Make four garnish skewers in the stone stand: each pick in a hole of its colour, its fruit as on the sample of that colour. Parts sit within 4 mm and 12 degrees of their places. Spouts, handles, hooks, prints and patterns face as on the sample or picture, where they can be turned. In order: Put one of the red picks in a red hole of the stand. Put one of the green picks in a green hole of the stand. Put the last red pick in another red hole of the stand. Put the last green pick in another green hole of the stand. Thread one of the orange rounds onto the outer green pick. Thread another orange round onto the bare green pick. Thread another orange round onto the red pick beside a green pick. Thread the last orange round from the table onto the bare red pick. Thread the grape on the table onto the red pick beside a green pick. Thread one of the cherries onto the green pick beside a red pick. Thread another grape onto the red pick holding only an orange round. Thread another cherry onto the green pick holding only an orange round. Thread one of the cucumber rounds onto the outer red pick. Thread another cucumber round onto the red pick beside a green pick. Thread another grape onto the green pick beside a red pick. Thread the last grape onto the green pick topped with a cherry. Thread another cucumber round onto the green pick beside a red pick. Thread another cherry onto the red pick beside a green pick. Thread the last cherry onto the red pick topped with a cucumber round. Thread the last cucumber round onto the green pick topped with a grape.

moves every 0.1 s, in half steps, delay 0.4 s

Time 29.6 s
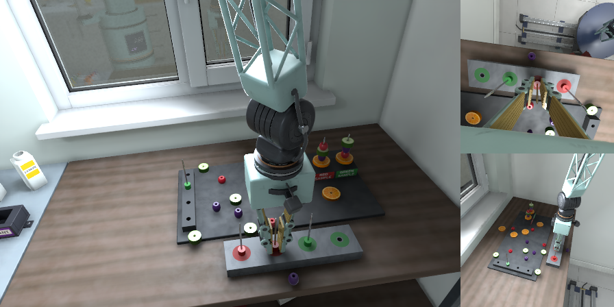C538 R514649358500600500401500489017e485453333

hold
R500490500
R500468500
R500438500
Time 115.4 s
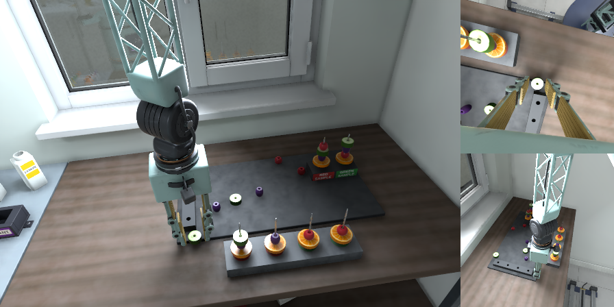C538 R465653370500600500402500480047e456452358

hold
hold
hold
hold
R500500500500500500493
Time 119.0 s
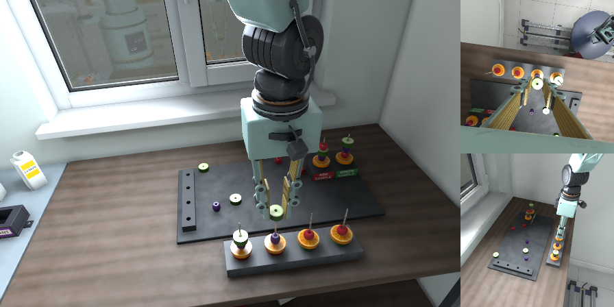C538 R514619358500600500401500489031e470432321

R500554500
R500552498
R500540500
R498528500
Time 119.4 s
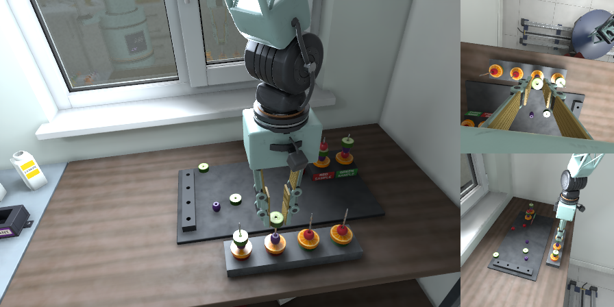C538 R514626358500600500401500489031e474437325

R500514500
hold
hold
R500504500500500500512
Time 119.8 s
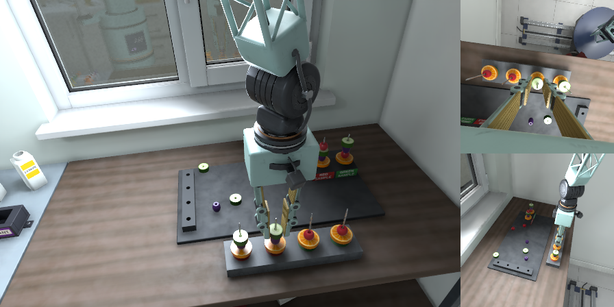C538 R514635358500600500401500489031e478442328

hold
hold
hold
hold
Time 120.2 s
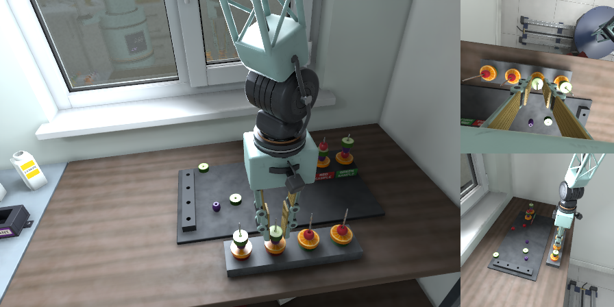C538 R514636358500600500401500489031e479443328

hold
R500490500
R500474500
R498460514
R495458539
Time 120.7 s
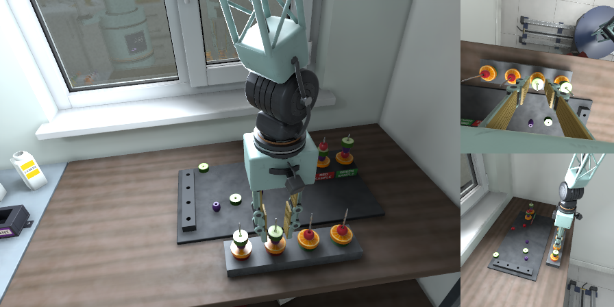C538 R514637358500600500401500489044e479443328

R491474566
R490500586
R490520598500500500491
R488528599500500500500
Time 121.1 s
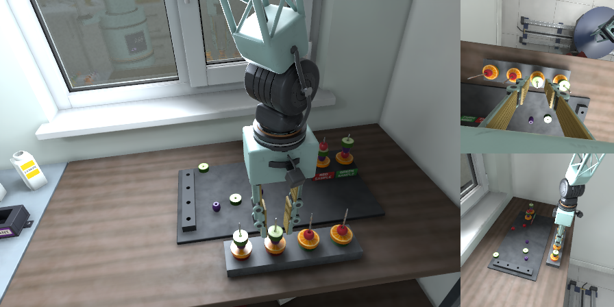C538 R514630360500600501401500489044e474439327

R488530597
R490532596
R491534592
R490536586
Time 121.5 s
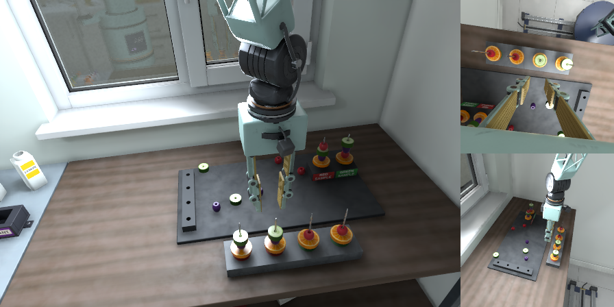C538 R512630376500600499401500489042e471443336

R491534566
R493528539
R498518516
hold
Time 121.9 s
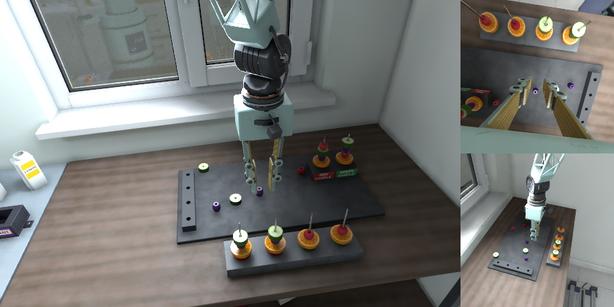C538 R510638399500600498401499489035e468456353

hold
hold
hold
R500516500
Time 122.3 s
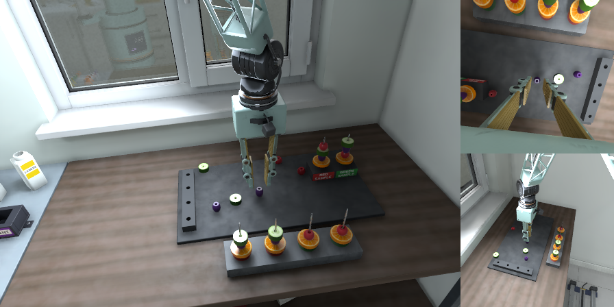C538 R509643407500600499401500489035e468460357

R500530500
R500540502
R500536500
R500526500
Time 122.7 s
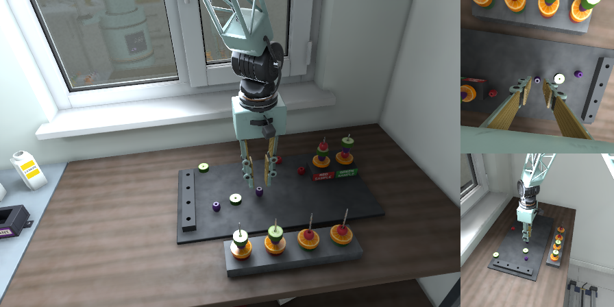C538 R509643407500600500401500489035e468460356

R500516500
R500506500
hold
hold
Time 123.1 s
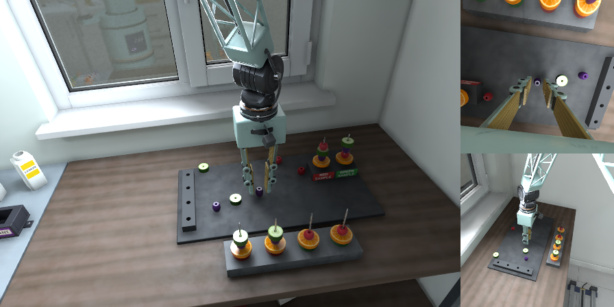C538 R509651407500600500401500489035e471466359

R500500500500500500482
hold
hold
hold
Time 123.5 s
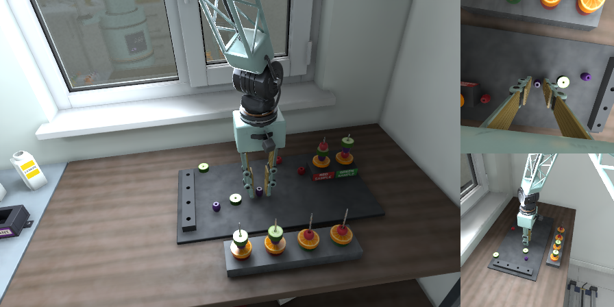C538 R509652407500600500401500489035e471466360

hold
hold
hold
hold
R500486500
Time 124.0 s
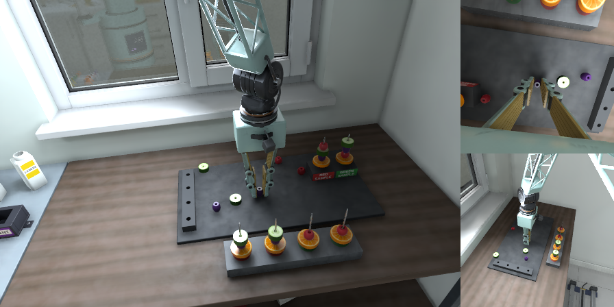C538 R509653407500600500401500489020e471466360

R502470498
R508450485
R516438467
R527434448
R537438434
R540446428
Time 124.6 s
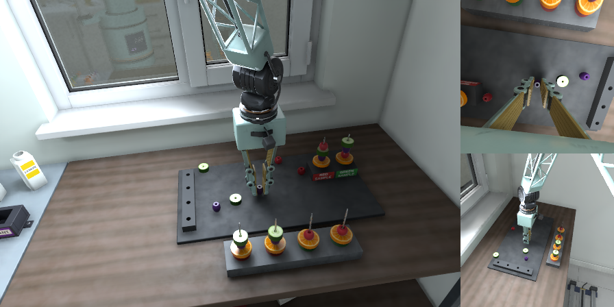C538 R509648407500600500401500489020e470462357

R542448425
R544450423
R544452423
R543454421
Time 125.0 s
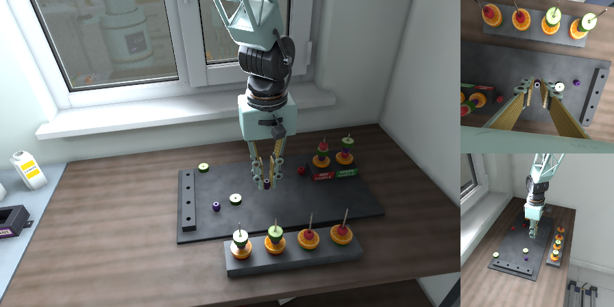C538 R515634395500600501401501489020e472450344

R543456421
R544462423
R538474430
R526494454
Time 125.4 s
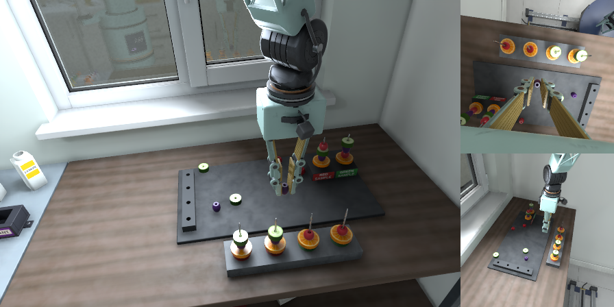C538 R523625380500600502401500489020e474443333

R513510476
R505514491
hold
hold
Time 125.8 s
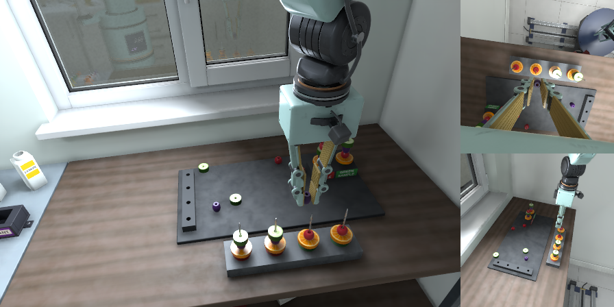C538 R533616363500600502401500489020e477437320

hold
R500510500
R500520500
R500528500
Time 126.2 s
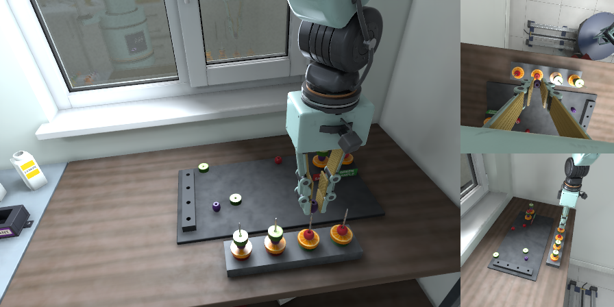C538 R534618360500600500401500489020e478437319

R500532500
R500542500
R500552500
R500556500
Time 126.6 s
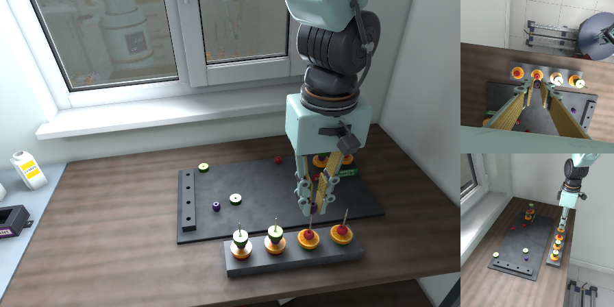C538 R534621360500600500401500489020e480440321

R500554500
R500542500
R500526500
R500512500
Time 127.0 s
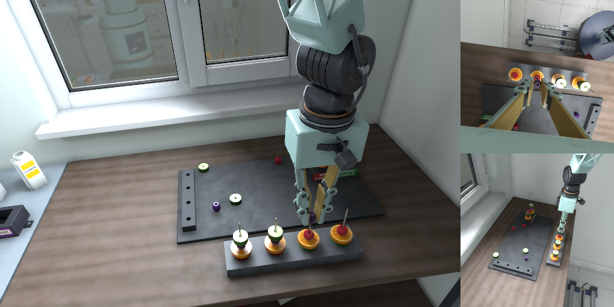C538 R534630360500600500401500489019e485446324

hold
R500504500
hold
R500504500500500500514
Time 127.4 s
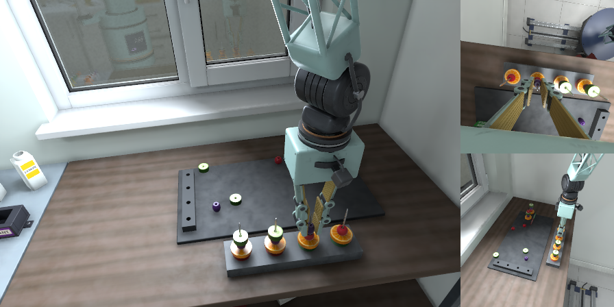C538 R534637360500600500401500489019e487450326

hold
hold
hold
R500494500
R500480500
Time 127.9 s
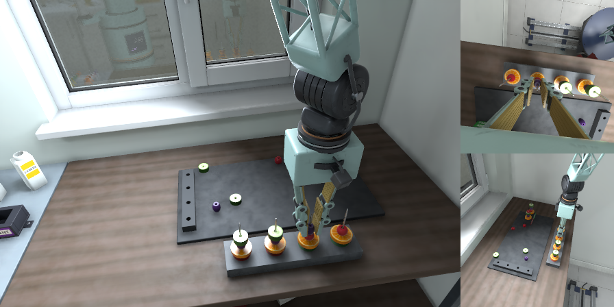C538 R534637360500600500401500489020e487450326

R500460500
R500430500
R498408500
R489400508
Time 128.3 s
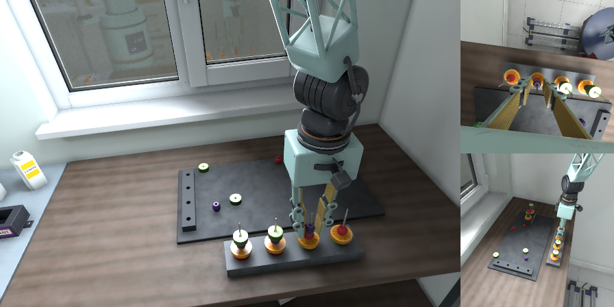C538 R534637360500600500401500489034e487449326

R474414516
R448462532
R426510545
R417540552
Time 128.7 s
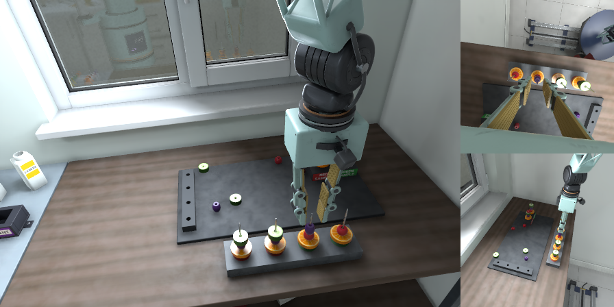C538 R534620360501600501401501489034e478437320

R416546550
R418544546
R418546550
R418546548
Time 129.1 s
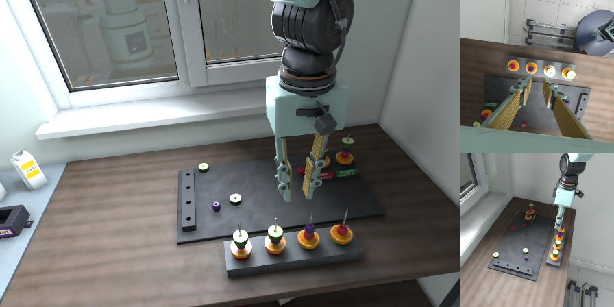C538 R521615368501600500401501489034e469434325

R418546548
R418546550
R418546548
R424548545
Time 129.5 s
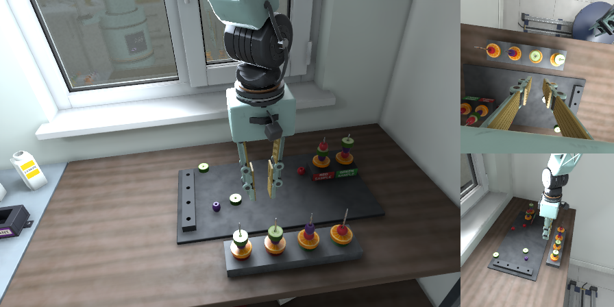C538 R503625379501600499401501489034e462438338

R435546540
R457540524
R480530513
R492514503
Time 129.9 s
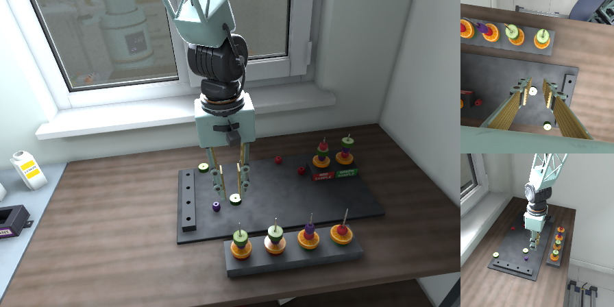C538 R488634388501600499401501489034e457443348

hold
hold
R502500500
hold
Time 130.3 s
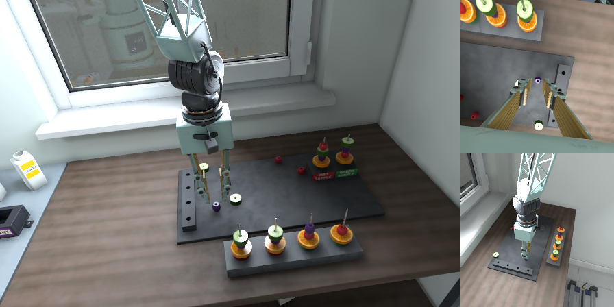C538 R478643394501600499401501489034e453449357

hold
R500514500
R500530500
R500538500
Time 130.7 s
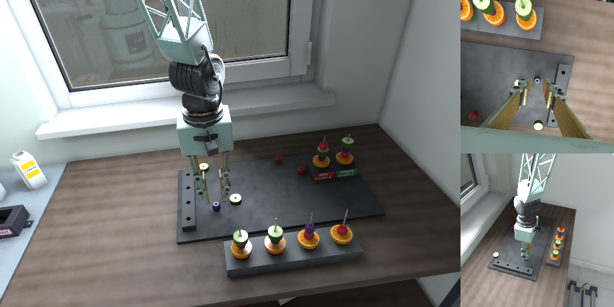C538 R478643394500600500401500489034e453449357

R498536500
R500528500
R500518502
R500506500
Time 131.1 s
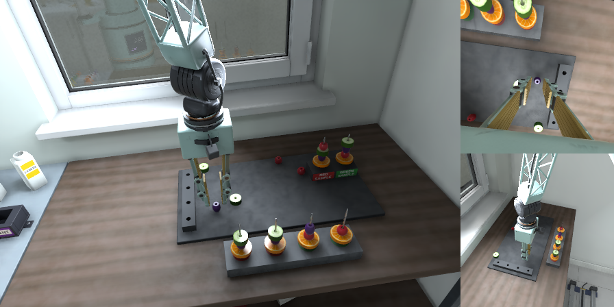C538 R478646394500600500401500489034e455451358

hold
hold
R500500500500500500483
hold
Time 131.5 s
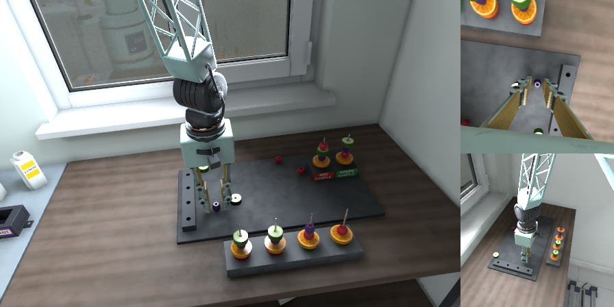C538 R478652394500600500401500489034e457456362

hold
hold
hold
hold
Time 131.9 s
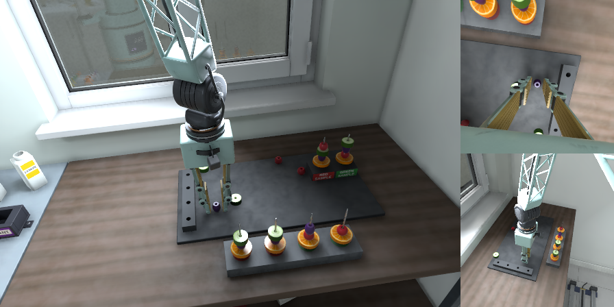C538 R478652394500600500401500489032e457456362

R500486500
R504470497
R521450489
R542440482
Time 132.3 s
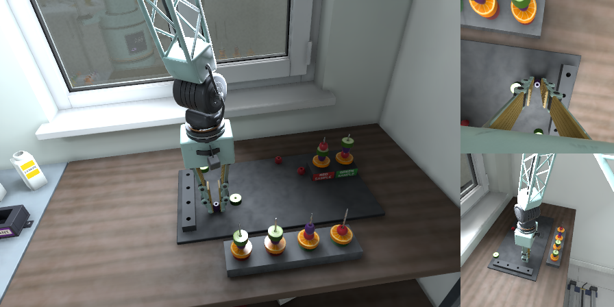C538 R478652394500600500401500489020e457456362

R565440473
R582450468
R592458463
R592462463
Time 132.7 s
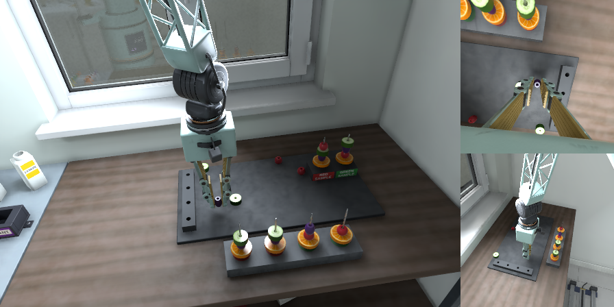C538 R481645393501600500401501488020e456451358

R592464463
R592468463
R594466462
R591466461
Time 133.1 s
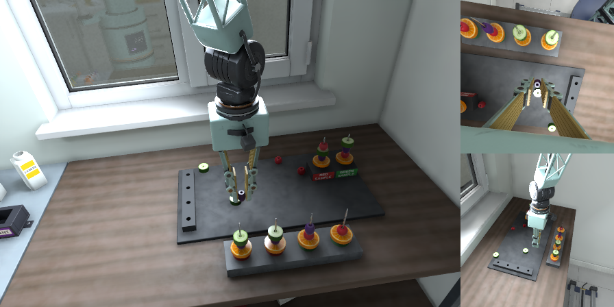C538 R498634385499600501401499489020e463444345

R591466461
R592466463
R592466465
R592470463
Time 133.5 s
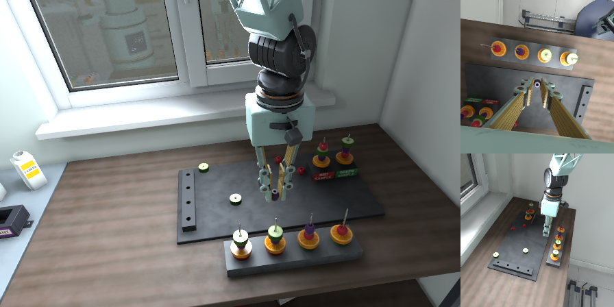C538 R521625376499600500401499489020e474442332

R590478463
R582486466
R555502478
R527516488
